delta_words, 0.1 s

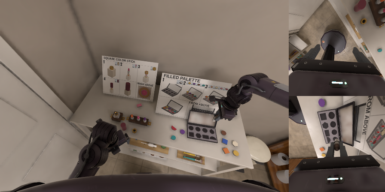R 413 631 328, 0 100 0, 23 0 97, 16. L -135 619 155, 0 100 0, 84 0 54, 110. Base. Camera 1633, 0 80 61, 100 0 0

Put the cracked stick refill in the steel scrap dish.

R left 1 close 5 L right 0 tipaway 0 B497449510
